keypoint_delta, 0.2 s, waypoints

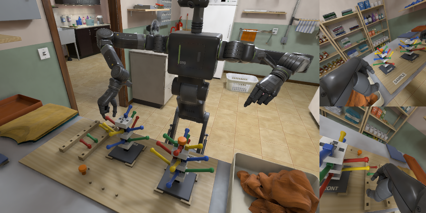R -244 493 735, 8 99 -8, -73 0 -68, 15, tips 15 25 125, 15 68 125, 6 43 74, -9 40 66, -21 39 59. L 363 332 607, -42 91 2, 61 26 75, 18, tips 15 -24 124, 16 -70 125, 6 -44 74, -10 -40 66, -22 -39 60. Base. Camera 644, 1 50 86, 100 -2 0

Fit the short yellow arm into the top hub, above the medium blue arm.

R465568518495499509517499503t500499500i500500500m500500499l500500500 L499499501498499496504502503t500500500i500500500m500500500r500500500l501500499 B501500500
